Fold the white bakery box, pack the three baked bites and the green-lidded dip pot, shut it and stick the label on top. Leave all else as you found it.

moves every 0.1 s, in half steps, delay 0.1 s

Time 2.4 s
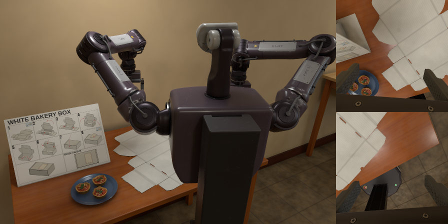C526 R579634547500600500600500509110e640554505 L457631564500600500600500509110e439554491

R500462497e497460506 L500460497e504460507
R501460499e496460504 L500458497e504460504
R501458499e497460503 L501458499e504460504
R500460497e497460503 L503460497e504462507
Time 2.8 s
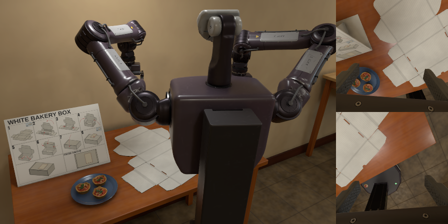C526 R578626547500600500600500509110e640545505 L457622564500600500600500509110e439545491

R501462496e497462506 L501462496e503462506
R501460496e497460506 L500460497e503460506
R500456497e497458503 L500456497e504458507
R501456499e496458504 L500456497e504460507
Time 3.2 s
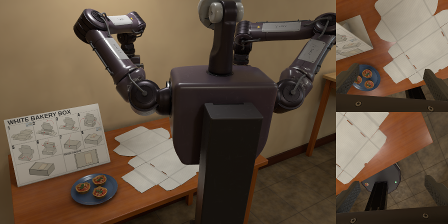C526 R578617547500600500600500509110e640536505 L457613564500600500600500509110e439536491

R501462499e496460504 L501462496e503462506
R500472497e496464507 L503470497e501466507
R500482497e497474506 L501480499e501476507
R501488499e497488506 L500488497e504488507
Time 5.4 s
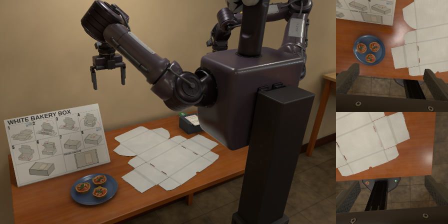C526 R556610569500600500583500555110e628529565 L441606526500600500583500556110e462528451

B508467565
B507471557
B505476548
B504481540
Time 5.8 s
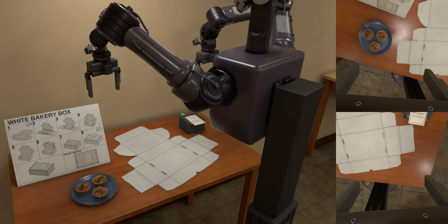C526 R545610575500600500571500570110e617529583 L440606510500600500571500570110e474528441

B503485529
B502491517
B500497507
hold
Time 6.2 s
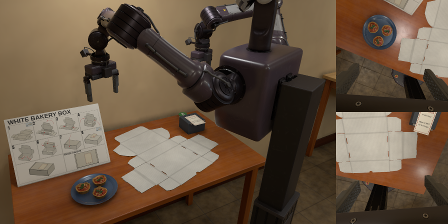C526 R540610576500600500566500576110e613529589 L441606503500600500565500576110e478528438

hold
hold
hold
hold
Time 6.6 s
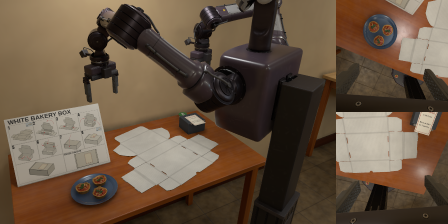C526 R540610575500600500566500576110e613529588 L440606503500600500565500576110e478528438

hold
L506504500500502500500
L508516500497506500500
L513534502494512500500
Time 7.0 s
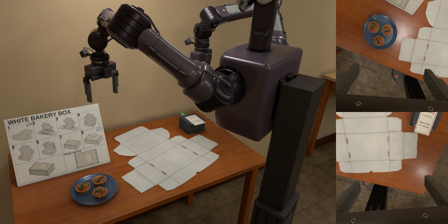C526 R540610576500600500566500576110e613529588 L441607503500600500566500575110e478529438

L518552505494518500500e479526518
L524566507494524500500e473538518
L531580506493530498500e471542522
L540590506493534498500e471548525
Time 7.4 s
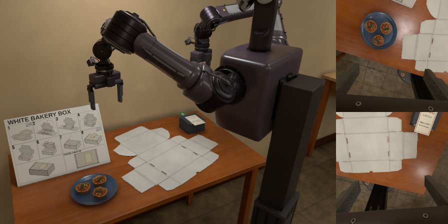C526 R540610576500600500566500576110e613529588 L445620505500600494577504563110e473536441

L548598506493538498500e469556525
L558602505494542497500e470562524
L569602505497544494500e471568519
L576600504500544494500e474574517
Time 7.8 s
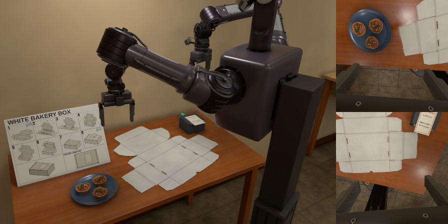C526 R540610576500600500566500576110e613529588 L456642506500599489593504537110e466549445

L582596504503544494500e477574511
L588590501506542494500e482576507
L589580500509540494500e486580503
L589568500510536493500e490574498
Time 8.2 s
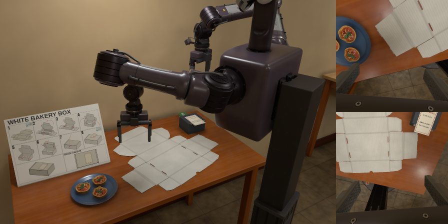C526 R540610576500600500566500576110e613528588 L474663507501600492600500505110e462566447

L588556498513532493500e494570494
L582546498511528495500e499566493
L575538497511524495500e503562494
L568528498513522496500e504554490
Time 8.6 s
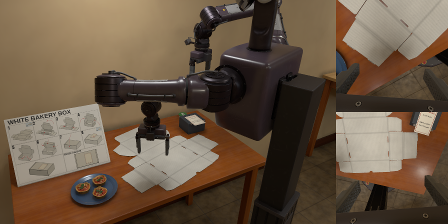C526 R540610576500600500566500576110e613529589 L492675508504600499598496481110e462580445

L557518498511518497500e504542490
L544514496509512497500e506532494
L534510498506508497500e503526492
L521504499504506499500
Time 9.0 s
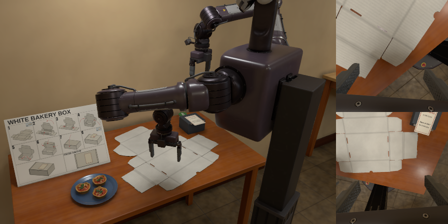C526 R540610576500600500566500576110e613529588 L503680507507600506595496469110e463588443

L510500499
hold
hold
hold
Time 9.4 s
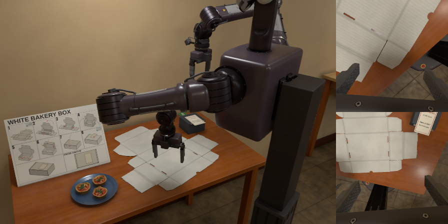C526 R540610576500600500566500576110e613529588 L505680507507599507594496467110e463589443

L501500499
hold
L503500497
L501498496
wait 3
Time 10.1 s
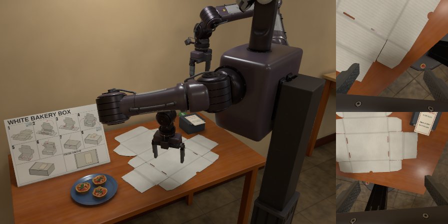C526 R540610576500600500566500576110e613529588 L505680507507599507594496467110e463589443

hold
R500502497500498500500
R499508496499494501500
R497516494497490503500e493518513
R494522491494486503500e490526518
R493526490494482503500e487530521
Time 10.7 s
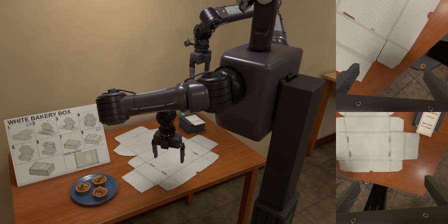C526 R539613575499600498561502579110e612532591 L505680507507599507594496467110e463589443

R492532489493478504500e488534522
R493538487491476506500e491542525
R492542486493474507500e491548528
R492546486491472508500e493554527
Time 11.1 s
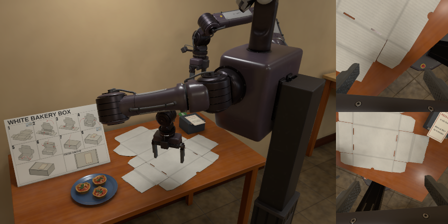C526 R537620573497600492547508588110e611541596 L505680507507599507594496467110e463589443

R493550484490472510500e497558525
R495552486491472511500e498564524
R497554486493472513500e501568521
R500556486493472513500e507570518
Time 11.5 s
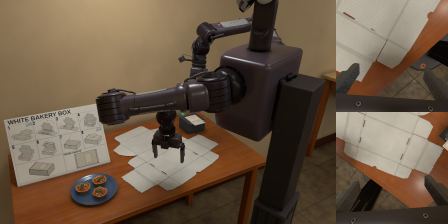C526 R535632570492598484525517595110e611554602 L505680507507599507594496467110e463589443

R503556489496474513500e511568514
R506558492497476514500e518566510
R511560495498476513500e520566506
R516558499500478511500e525564506
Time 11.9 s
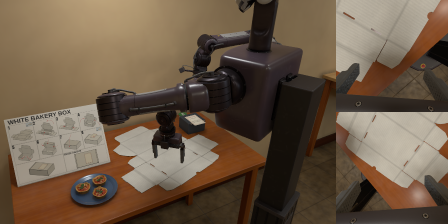C526 R535645568487597479504522597110e615569604 L505680507507599507594496467110e463588443

R521558502501480510500e528560498
R527558505503480509500e531558495 L501500499
R530556507504482507500e534552492
R534554509506484506500e535542491
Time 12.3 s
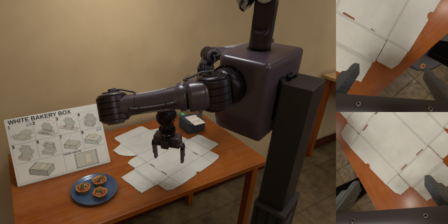C526 R540658569484596477487521597110e623582603 L506680507507600507594496467110e463588443

R537552509507484504500e534536489
R539548509508486503500e533530488
R541542510510486502500e530524488
R541538510508488500500e527520488
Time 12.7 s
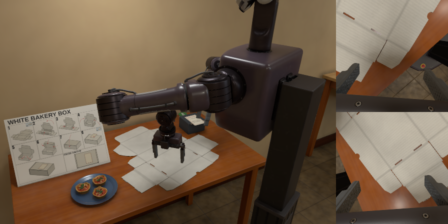C526 R548670572483597481475515596110e631588600 L505680507507600507594496467110e463589443

R538534510507490499500e523516489
R537530509509490497500e521512490
R532524508509490497500e517510492
R528518506506492497500e513508493
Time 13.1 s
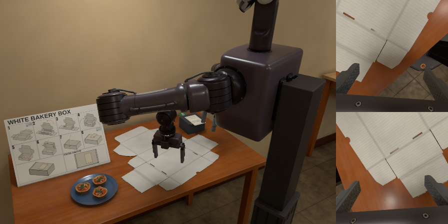C526 R557677574486598485467510594110e637591598 L506680507507600507594496467110e463589443

R523514503504494499500e509506494
R516508502
R507502502501498499500
hold
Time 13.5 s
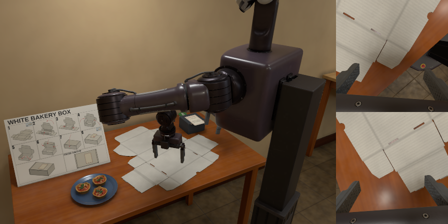C526 R561680576488598487464507593110e639591597 L506680507507600507594496467110e463589443

R500500497
hold
hold
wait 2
R501496496
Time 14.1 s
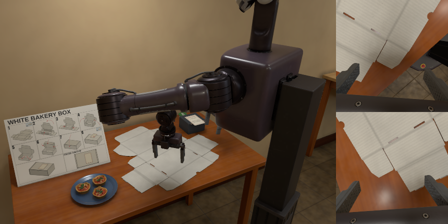C526 R561680576488598487463508593110e639591597 L506680507507600507594496467110e463589443

hold
hold
R463514485500492506460 L528516506500510500460
R428530475498482510460 L555532514499520501460
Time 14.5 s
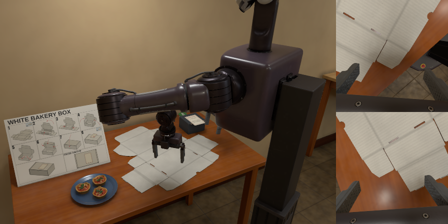C526 R558681574487598487461507592110e636593598 L508681508507599507593496465110e463590445

R414536472498480510460 L562540518496524504460
R414536475498480510500 L562540518496524504500
R417534472498480510460 L565538518497522503460
R418532471498478510460 L563536516497522503460
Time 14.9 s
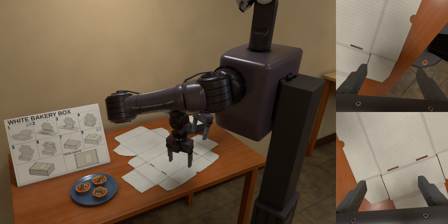C526 R539689569482597482447506584073e620603598 L521690512506600502586496449069e468598462

R417532469500478511460 L563538516497524503460
R417534472498480513460 L561538516497524503460e540526570
R421536473497478511460 L554540515497522503460
R427538476498478510470 L544544513497518503500
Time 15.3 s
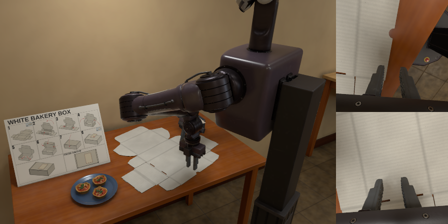C526 R521697563478595477433502574016e605610595 L535699517503600499575497434011e476604477

R445554481500486508500 L530556507499512501500
R468568487 L514562503
R487554493 L504548501
R497530497 L500528500
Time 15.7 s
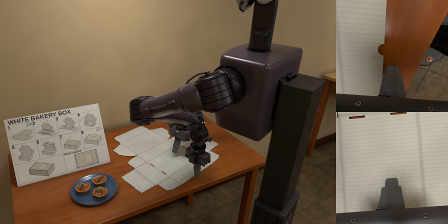C526 R512710560476594475428500569000e596616590 L538711518503600498572496430000e482611481

R503518497 L500516500
R506514497 L499512501
R507514499
R510520499
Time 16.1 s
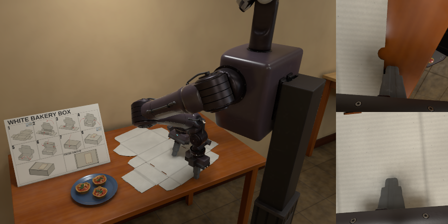C526 R512712560475594475428499570000e597617590 L538714519503600498572497430000e483612481

hold
hold
R511520497 L493502504
L487500510
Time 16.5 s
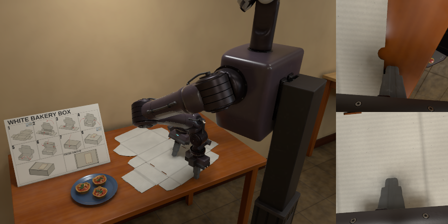C526 R512712560474594475428499570000e597617590 L538714519503600498572496430000e483612481

L486494511
L493488507
L493474507
L490460510e487476504
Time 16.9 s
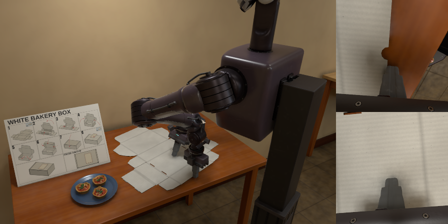C526 R512712560474594476428499570000e597617590 L537711520503600497572496430000e482611481

L484450515e484468507
L483454517
L499482499
L516516479
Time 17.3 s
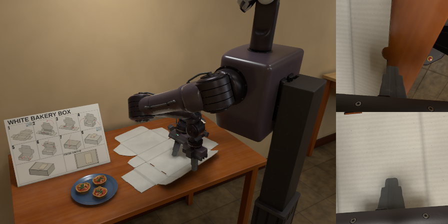C526 R512712560474594476428499570000e597617590 L535704521503600498572496431000e479606481

L514542478501500501500
R511520497 L502548493504500504500
L493522504508500509500
L487490510513500510500
